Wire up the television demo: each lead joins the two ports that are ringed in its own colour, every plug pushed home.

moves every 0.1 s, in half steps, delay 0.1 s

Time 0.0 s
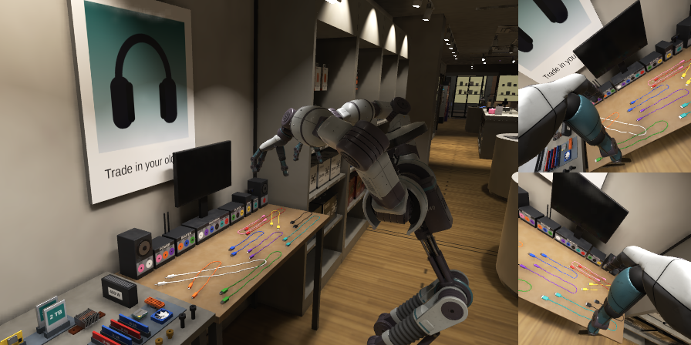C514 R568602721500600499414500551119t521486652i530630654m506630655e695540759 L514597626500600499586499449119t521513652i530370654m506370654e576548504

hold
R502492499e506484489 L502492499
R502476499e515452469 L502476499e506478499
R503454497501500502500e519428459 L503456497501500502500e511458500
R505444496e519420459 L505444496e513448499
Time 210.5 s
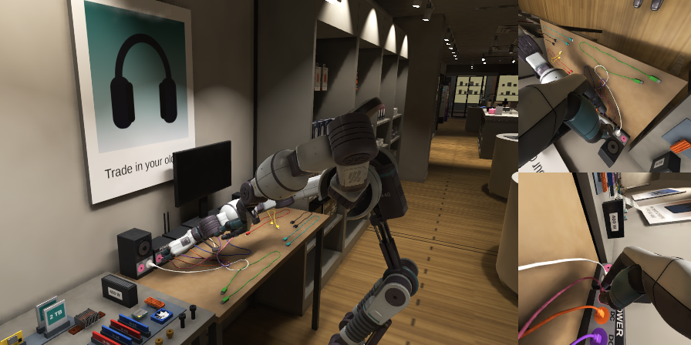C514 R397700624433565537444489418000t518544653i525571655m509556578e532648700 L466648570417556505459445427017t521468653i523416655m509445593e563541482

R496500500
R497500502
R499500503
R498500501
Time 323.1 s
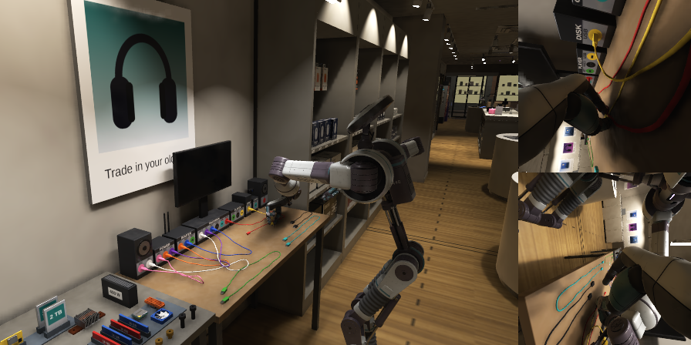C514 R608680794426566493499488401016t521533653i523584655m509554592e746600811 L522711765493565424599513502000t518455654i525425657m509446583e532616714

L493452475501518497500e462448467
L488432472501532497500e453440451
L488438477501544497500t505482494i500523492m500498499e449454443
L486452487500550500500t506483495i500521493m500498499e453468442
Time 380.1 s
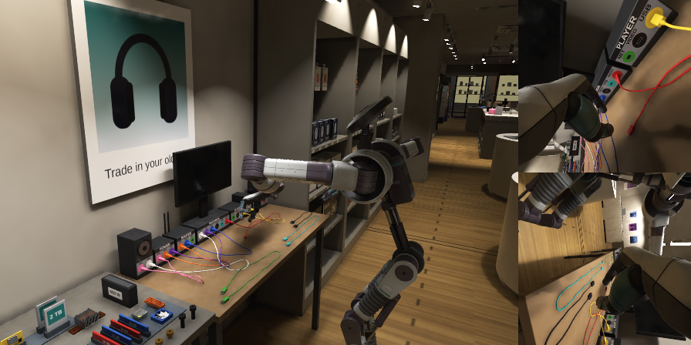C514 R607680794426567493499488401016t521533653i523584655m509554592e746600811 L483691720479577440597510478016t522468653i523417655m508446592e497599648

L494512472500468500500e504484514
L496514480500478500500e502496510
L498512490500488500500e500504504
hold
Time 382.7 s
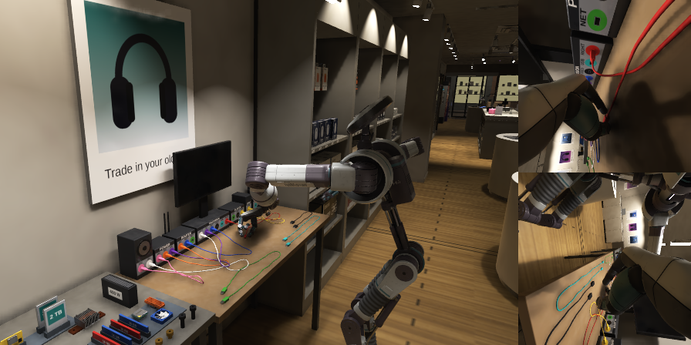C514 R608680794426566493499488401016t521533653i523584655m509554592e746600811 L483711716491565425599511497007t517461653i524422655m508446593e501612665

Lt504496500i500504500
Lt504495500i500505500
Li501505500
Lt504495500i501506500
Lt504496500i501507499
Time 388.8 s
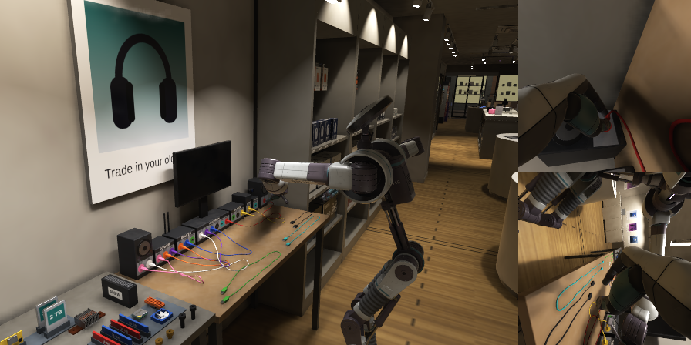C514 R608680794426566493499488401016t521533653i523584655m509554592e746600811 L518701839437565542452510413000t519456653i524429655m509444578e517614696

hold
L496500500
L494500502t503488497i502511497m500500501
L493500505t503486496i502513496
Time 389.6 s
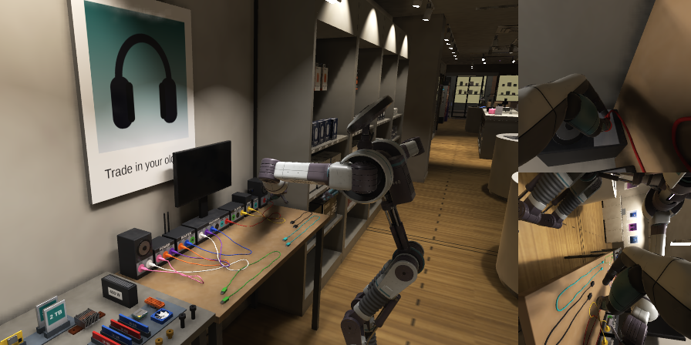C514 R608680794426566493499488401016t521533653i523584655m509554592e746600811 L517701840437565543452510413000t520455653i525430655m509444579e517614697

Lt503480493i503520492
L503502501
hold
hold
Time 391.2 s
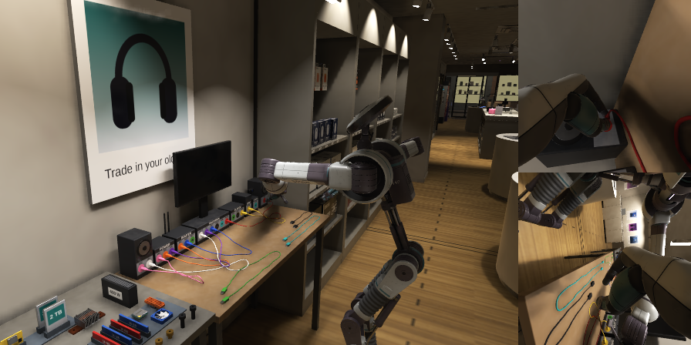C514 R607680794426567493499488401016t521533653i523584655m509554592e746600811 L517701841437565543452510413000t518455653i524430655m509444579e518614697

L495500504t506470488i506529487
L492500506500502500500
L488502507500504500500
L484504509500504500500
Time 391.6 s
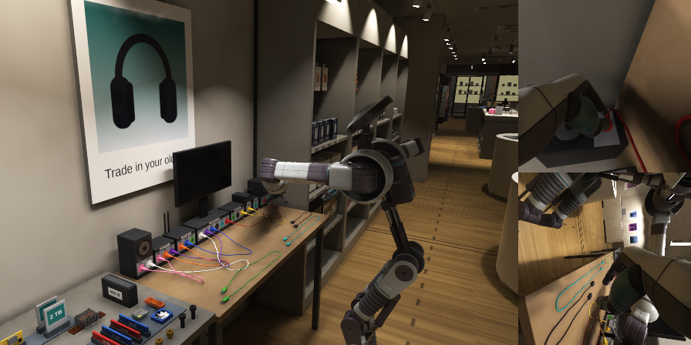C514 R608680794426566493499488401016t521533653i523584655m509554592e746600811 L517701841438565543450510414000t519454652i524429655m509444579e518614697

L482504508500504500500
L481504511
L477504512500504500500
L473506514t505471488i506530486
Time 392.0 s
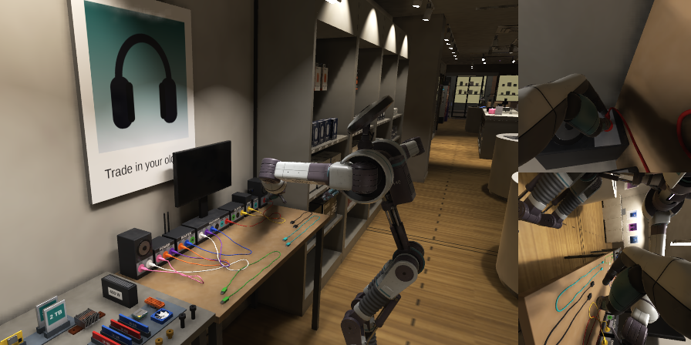C514 R608680793426566493499488401016t521533653i523584655m509554592e746600811 L516701842439565545449510415000t520454652i524429655m509444579e518614697

L471506515
L497504503500500500500
L497504503500496500500
hold
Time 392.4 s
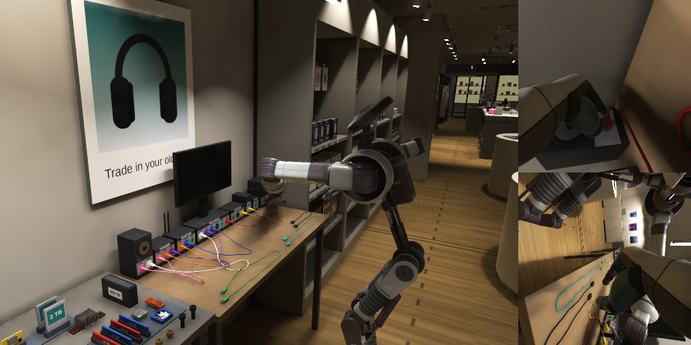C514 R608680794426566493499488401016t521533653i523584655m509554592e746600811 L516701841439566545448510415000t520455652i524429655m509444579e517613697

hold
hold
hold
L495502504503498501500
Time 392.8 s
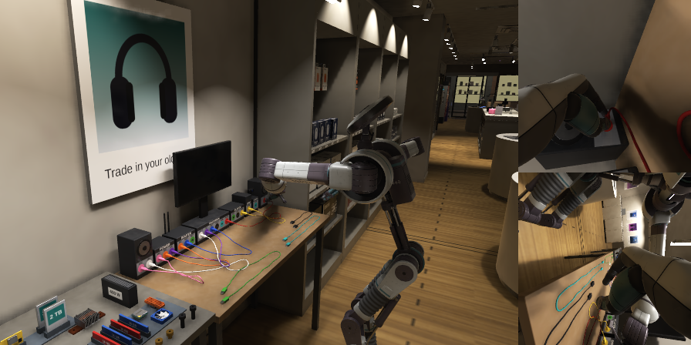C514 R608680794426566493499488401016t521533653i523584655m509554592e746600811 L516701841439566544449510414000t520455652i524429655m509444579e518614697

L497502503
hold
hold
hold
L500502500t503485495i503516494
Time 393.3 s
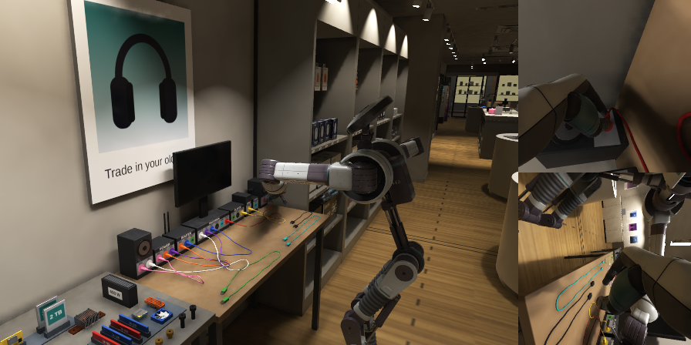C514 R608680794426566493499488401016t521533653i523584655m509554592e746600811 L516701841438565544450511414000t520455652i524429655m509444579e517615697

L502502499t500499500i500501500
Lt500501500i500499500
hold
L496504502497498499500t501500499i500499499
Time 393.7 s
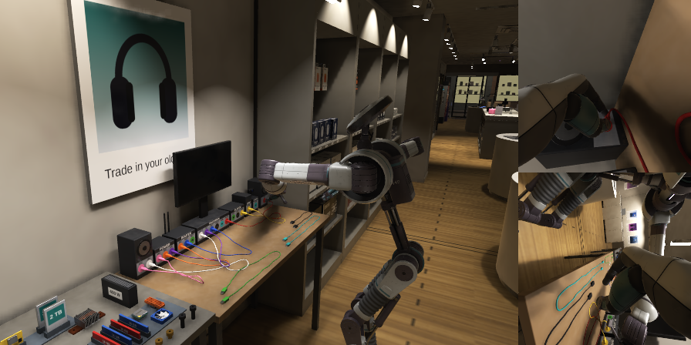C514 R607680794426567493499488401016t521533653i523584655m509554592e746600811 L517702841438565544450511414000t519457653i524428655m509444579e517615696

L494508502497494497500t501500500
Lt501504500i499495500m500500501
Lt501507500i499492500m500499504
Lt502508500i499494500m500500506
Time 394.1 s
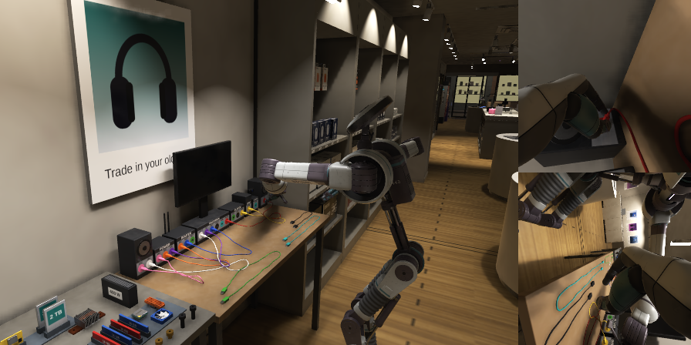C514 R608680794426566493499488401016t521533653i523584655m509554592e746600811 L516703841438566542452510413004t520459653i524425655m509444579e518615698

Lt501504500m500501505
Lt501500500m500502509
Li500501500m500501509
Lt500496500i500504500
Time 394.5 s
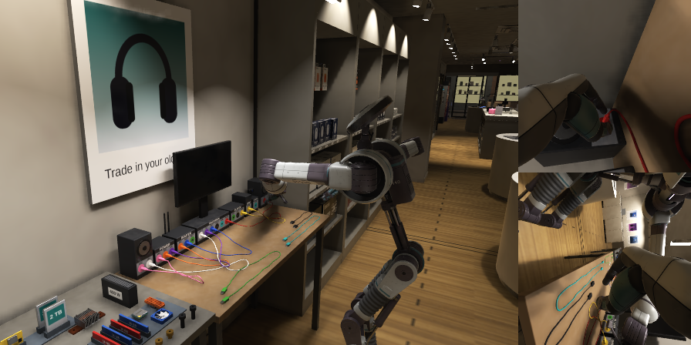C514 R608680794426566493499488401016t521533653i523584655m509554592e746600811 L516702841438566542452510413010t522464653i523420655m509446590e518615698

hold
Li501505500
Lt500497500i501505500
Li501505500
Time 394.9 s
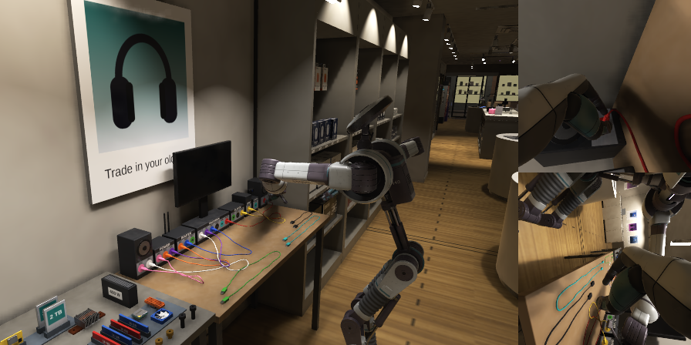C514 R608680794426566493499488401016t521533653i523584655m509554592e746600811 L516703841438566542452510413004t522460653i524426655m509445593e518615698

Lt500497500i501505500
Lt500502500i500505500
Li500503500
Lt501488497i502512496m500500498
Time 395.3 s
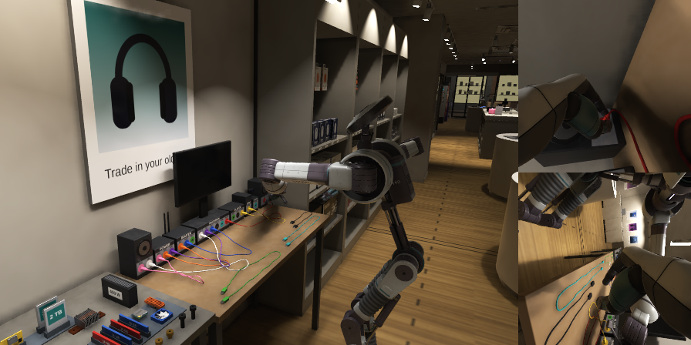C514 R608680794426566493499488401016t521533653i523584655m509554592e746600811 L516702841438566542452510413002t522460653i524430655m509445593e518615698

Lt503473491i505524489m500501496
Lt504468488i506529485
Lm500500496
Lt504470488m500500496
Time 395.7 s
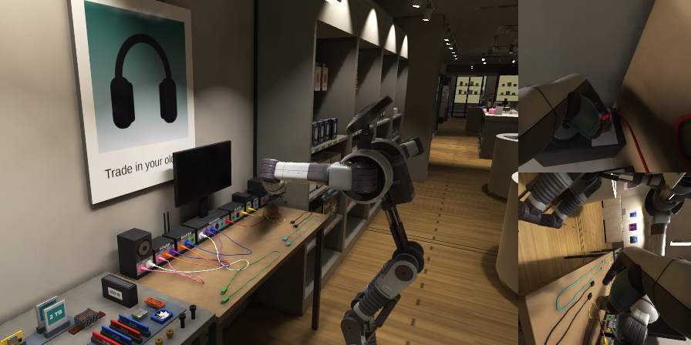C514 R607680794426567493499488401016t521533653i523584655m509554592e746600811 L516703841438566542452510413000t521458652i525432654m509446589e518615698

Lm500500496
Lm500500496
hold
L500500500t504468487i506531485m500500496
L496500502t505466486i507532484m500500496
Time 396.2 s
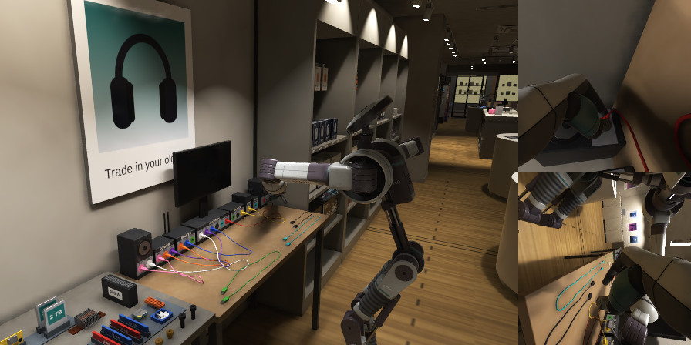C514 R608680794426566493499488401016t521533653i523584655m509554592e746600811 L516703841438566542452510413000t521458652i525432654m509446584e518615698

L493500505
L491500504500506500500t505464485i507534482m500499497
L486502502500512500500t505461482i508537479
L485502505500506500500m500499498
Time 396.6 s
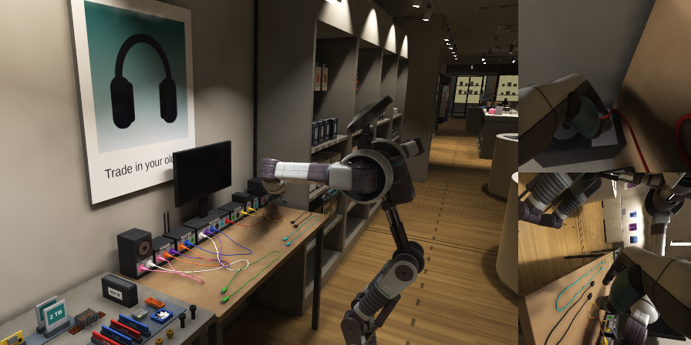C514 R608680794426566493499488401016t521533653i523584655m509554592e746600811 L516702842439567543451510413000t522458652i525432654m509446580e518614698

L486502508501496502500m500499499
L485502511501490502500
L485502511500490500500
L482500508500498500500e500510500
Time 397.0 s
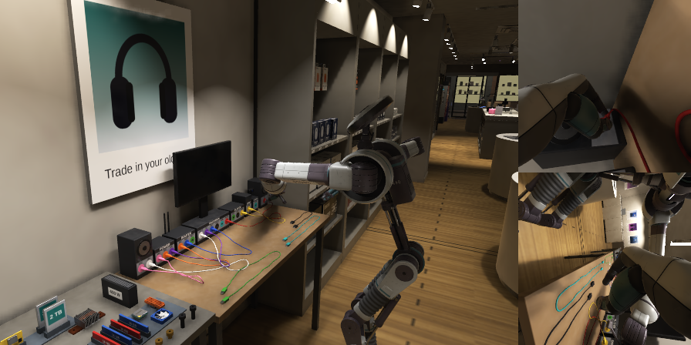C514 R608680794426566493499488401016t521533653i523584655m509554592e746600811 L516703842439567543451510414000t523457652i525432654m509444578e518615698

L478498505501506502500e493512490
L477502503501512502500e493508488
L476502504501512502500
L476504506501502502500
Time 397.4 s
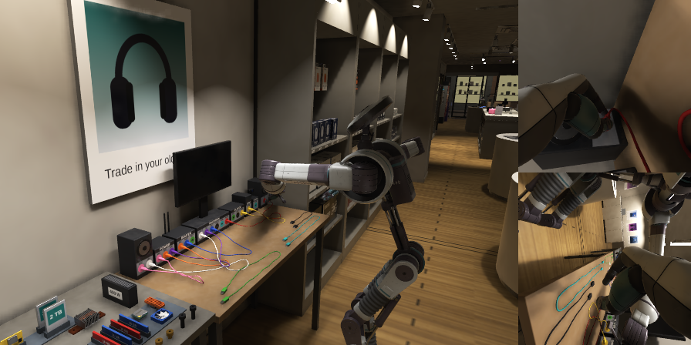C514 R608680794426566493499488401016t521533653i523584655m509554592e746600811 L515702842441567545447510416000t524457652i525432654m509444578e517616696

L476506510501492502500
L480506513500488500500
L482502510500490500500
L480502509501498502500
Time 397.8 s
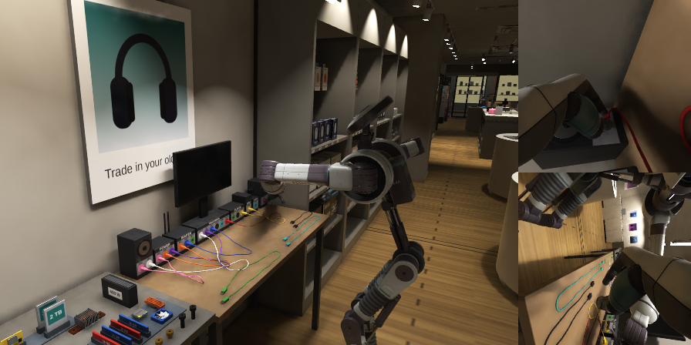C514 R608680794426566493499488401016t521533653i523584655m509554592e746600811 L514702843439567543450510414000t524457652i525432654m509444578e518616697

L476502506501506502500
L474504505501512502500
L472504506501510502500
L474506509501502502500
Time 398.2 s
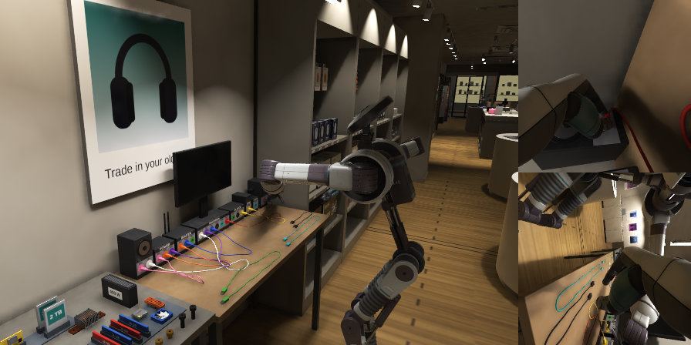C514 R608680794426566493499488401016t521533653i523584655m509554592e746600811 L514702843441567546447510416000t524457652i525432654m509444578e517616697

L472508512501492502500
L473506514501488502500
L472506516501488502500e508516508
L469504514501496502500e503516501
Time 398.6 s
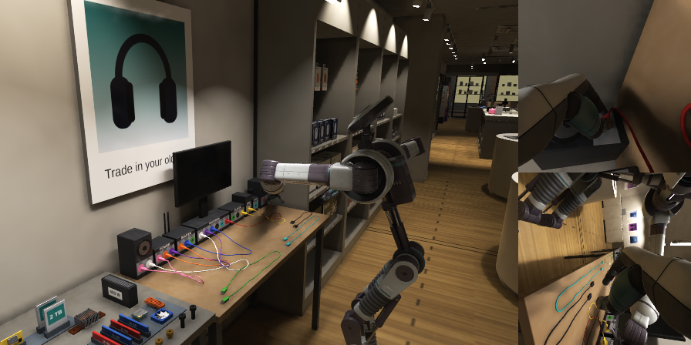C514 R608680793426566493499488401016t521533653i523584655m509554592e746600811 L514702843440567544449510415000t525458652i525433654m509444578e518617698

L466504512501504502500e500512496
L464504511501510502500e498508494
L463506510501508502500e499504498
L463508514501500502500e503508503
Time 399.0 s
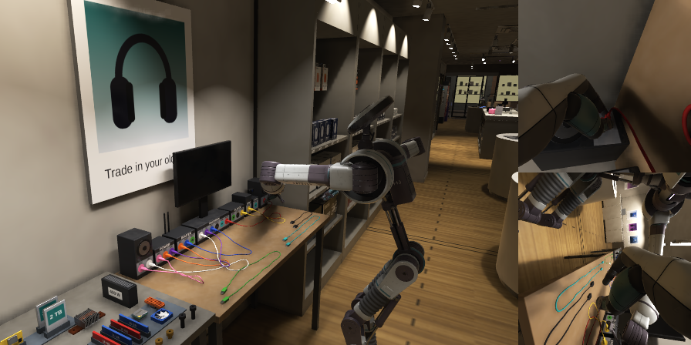C514 R608680793426566493499488401016t521533653i523584655m509554592e746600811 L514702843442567545446510416000t526458652i525433654m509444578e518617696

L463508516502492504500e508514508
L495506504500500500500
hold
hold
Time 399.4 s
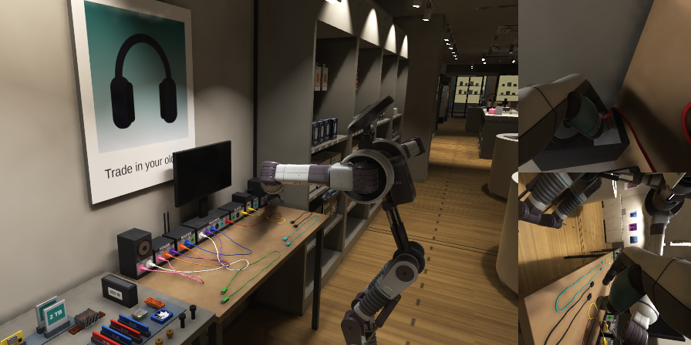C514 R608680793425566493499488401016t521533653i523584655m509554592e746600811 L514702843442567545446510416000t525458652i525433654m509444578e517617696

hold
hold
R499500503
L499502503500500500500
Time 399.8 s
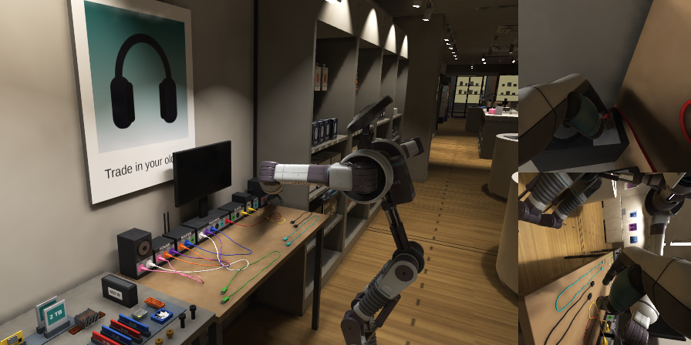C514 R608680794426566493499488401016t521533653i523584655m509554592e746600811 L514702843442568546446510417000t525458652i525433654m509444578e517617696

hold
hold
hold
L500500500
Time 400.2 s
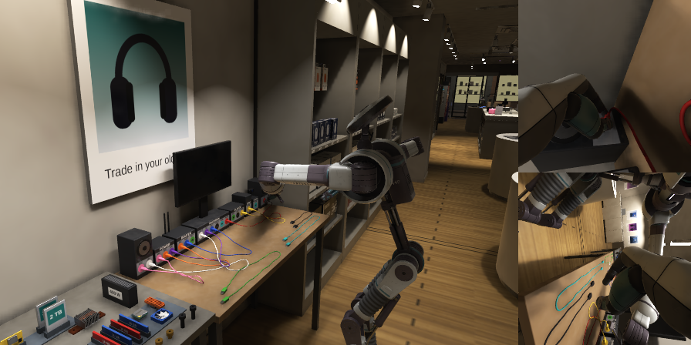C514 R607680794426567493499488401016t521533653i523584655m509554592e746600811 L514702843442568546446510417000t524458652i525433654m509444578e517617696

hold
L501500502
hold
L500500500
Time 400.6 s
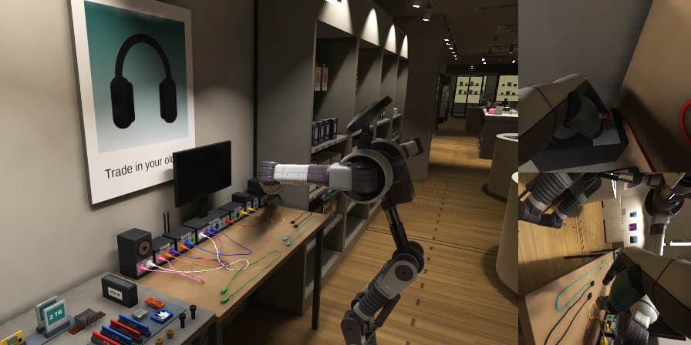C514 R607680794426567493499488401016t521533653i523584655m509554592e746600811 L515702843442568546446510417000t524458652i525433654m509444578e517617696

hold
hold
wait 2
L499500503t501477492i504522491
L495502504t500498499i500502499
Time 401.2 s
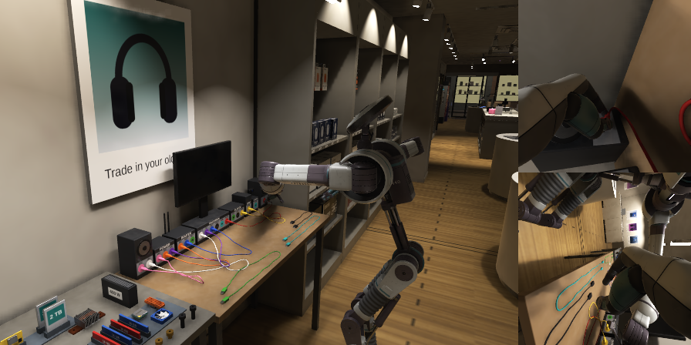C514 R607680794426566493499488401016t521533653i523584655m509554592e746600811 L514702842442568546446510417000t524458652i525433654m509444578e517617696

L493502505500502500500t500501500i500499500
L493504505
Lt499500500i500499500
hold
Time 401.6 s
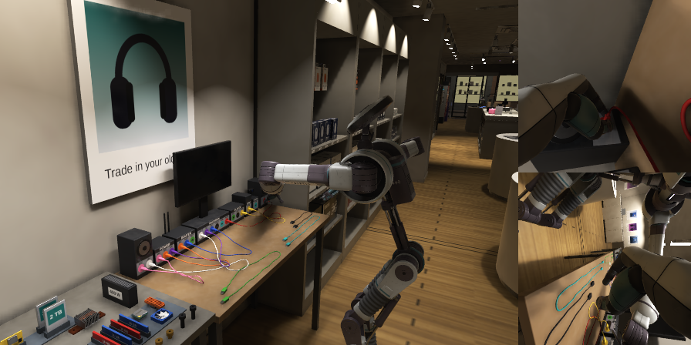C514 R608680794426566493499488401016t521533653i523584655m509554592e746600811 L514702843443568546445510417003t524461653i525431654m509444578e517617696

Lt500503500i500496500
Lt498507500i498488500m500501506
Lt497510500i498486500m500501505
L498500501t496510500i498490500m500501510
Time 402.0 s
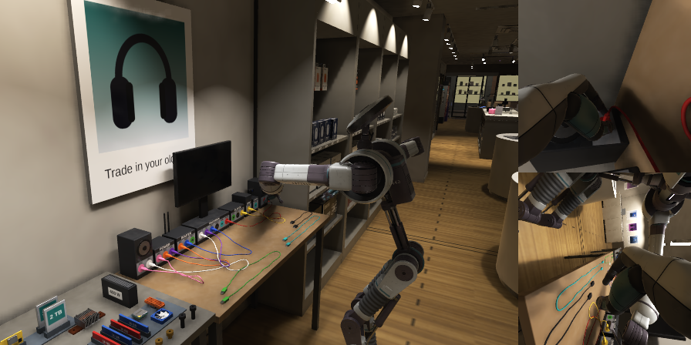C514 R608680794426566493499488401016t521533653i523584655m509554592e746600811 L514703843443568546445510417009t524464653i524424654m509445581e517617696

Lt496508500m500500504
Lt496506500
Lt496505501m500500503
Lm500500503
L498490496500498500500
